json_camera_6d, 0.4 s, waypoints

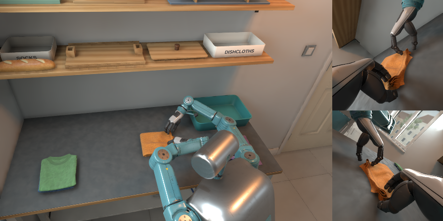R 30 133 1591, -29 85 43, -67 15 -73, 37, tips 15 21 124, 21 73 126, 4 73 125. L 52 231 1480, -34 62 70, 82 56 -10, 37, tips 15 -21 124, 21 -73 125, 4 -73 125. Base. Camera 1950, 7 -76 -64
{"right": {"position": [0.030, 0.133, 1.591], "rotation": [0.688, 0.499, -0.527, -0.666, 0.146, -0.731], "gripper": 0.037, "thumb": [0.015, 0.021, 0.124], "index": [0.021, 0.073, 0.126], "middle": [0.004, 0.073, 0.125]}, "left": {"position": [0.052, 0.231, 1.480], "rotation": [0.456, -0.546, 0.702, 0.823, 0.558, -0.101], "gripper": 0.037, "thumb": [0.015, -0.021, 0.124], "index": [0.021, -0.073, 0.125], "middle": [0.004, -0.073, 0.125]}, "base": [0.000, 0.000, 0.000]}

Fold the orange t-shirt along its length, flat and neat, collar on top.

{"right": {"position": [0.028, 0.139, 1.594], "rotation": [0.688, 0.499, -0.528, -0.667, 0.146, -0.731], "gripper": 0.036, "thumb": [0.015, 0.021, 0.124], "index": [0.021, 0.073, 0.126], "middle": [0.004, 0.073, 0.125]}, "left": {"position": [0.051, 0.234, 1.483], "rotation": [0.456, -0.547, 0.702, 0.824, 0.558, -0.101], "gripper": 0.037, "thumb": [0.015, -0.021, 0.124], "index": [0.021, -0.073, 0.126], "middle": [0.004, -0.073, 0.125]}, "base": [0.000, 0.000, 0.000]}
